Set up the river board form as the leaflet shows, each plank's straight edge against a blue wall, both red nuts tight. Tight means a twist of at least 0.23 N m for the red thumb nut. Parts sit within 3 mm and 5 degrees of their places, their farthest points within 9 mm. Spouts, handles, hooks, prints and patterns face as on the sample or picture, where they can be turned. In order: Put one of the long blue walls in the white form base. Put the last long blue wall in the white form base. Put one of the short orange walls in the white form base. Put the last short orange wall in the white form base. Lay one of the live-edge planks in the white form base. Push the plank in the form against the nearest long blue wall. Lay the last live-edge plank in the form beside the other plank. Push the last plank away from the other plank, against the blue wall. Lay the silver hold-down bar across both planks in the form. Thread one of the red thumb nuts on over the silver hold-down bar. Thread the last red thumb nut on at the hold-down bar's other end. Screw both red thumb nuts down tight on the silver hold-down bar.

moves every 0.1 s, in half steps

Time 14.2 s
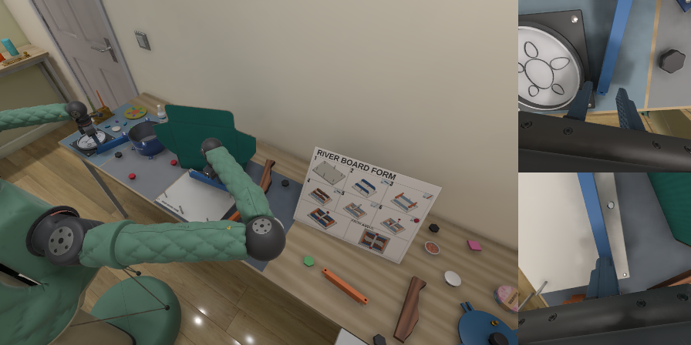C548 R449735446500600500555500583000e499658331 L270742526500600500563500423036e153681476

R499498498500500500540
R501496498500500500526
hold
hold
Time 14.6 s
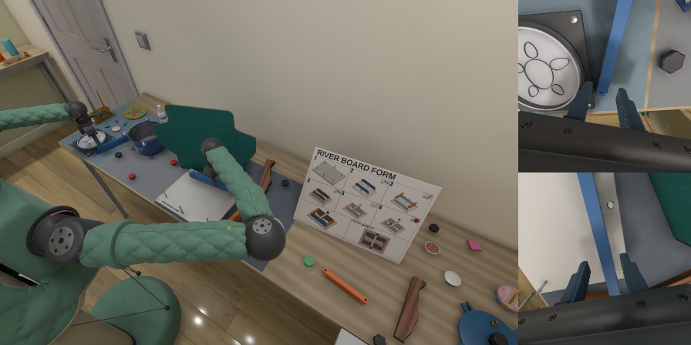C548 R449735445500600499555500583045e499658331 L270742526500600500563500423036e153681476

R499498498
hold
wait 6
R501494496498500493500
R505492497492500485500
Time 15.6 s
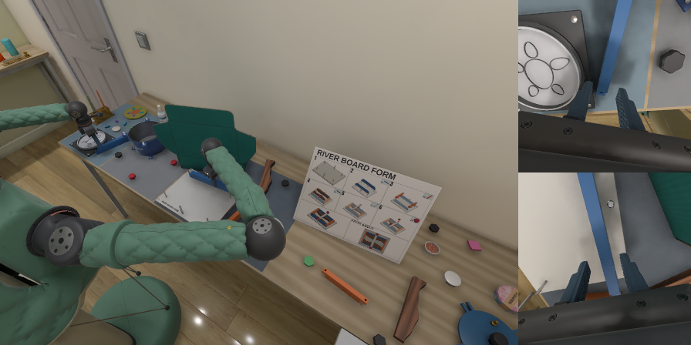C548 R449735445502600499555500583045e499658332 L270742526500600500563500423036e153681476

R507498498487498480500
R504508499485498479500
R502522499491500487500
R501530496497500495460
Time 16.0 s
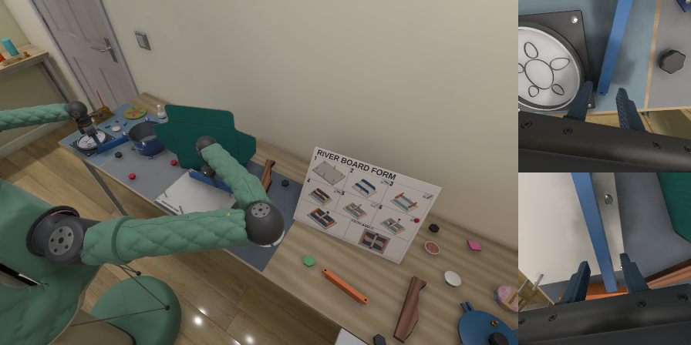C548 R450737446515598490554500584045e498655341 L270742526500600500563500423036e154681476

R502522494500500500460
R501508496500500500460
R501500498500500500460
hold
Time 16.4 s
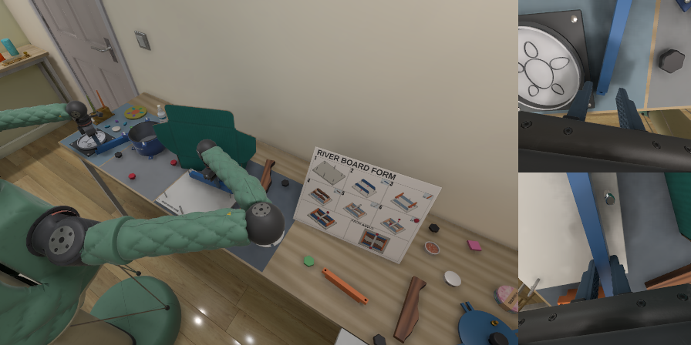C548 R450741445515598490554500584017e498656342 L270742526500600500563500423036e153681476

hold
hold
hold
R501488496503500503500
R504478495508500508500
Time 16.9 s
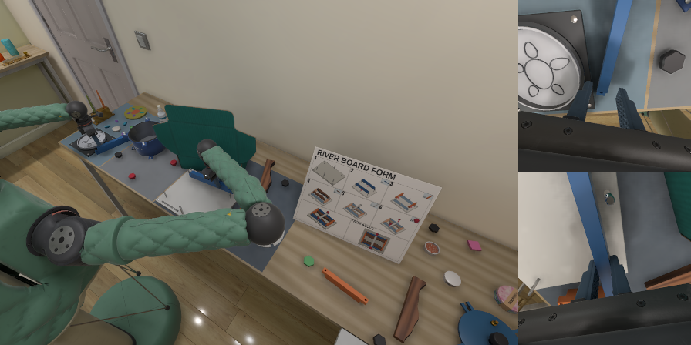C548 R451740445515598490554500584017e498656341 L270742526500600500563500423036e153681476

R508466492510500515500
R511460489512500518500
R511462491512500516500
R508472494509500513500
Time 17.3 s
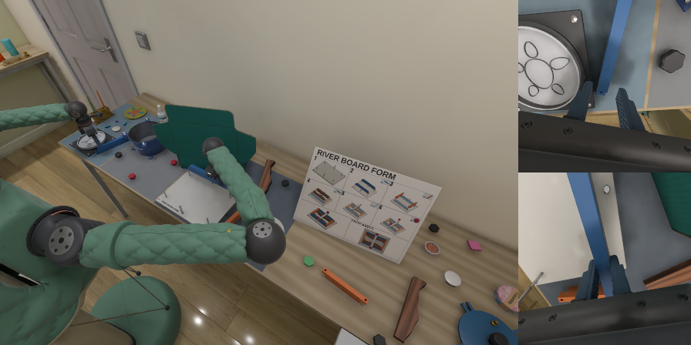C548 R453733443503600499554500584017e499659328 L270742525500600500563500423036e153681476

R503484497
hold
hold
hold
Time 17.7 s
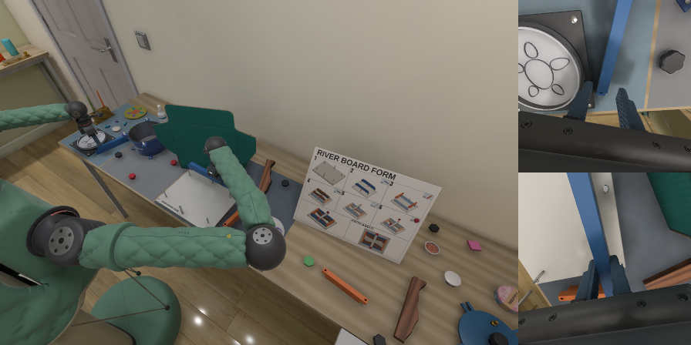C548 R453731443500600500554500584017e498660326 L270742526500600500563500423036e154681476

R482508503
R470520510502502501500 L499496498
R472526511
R481526507
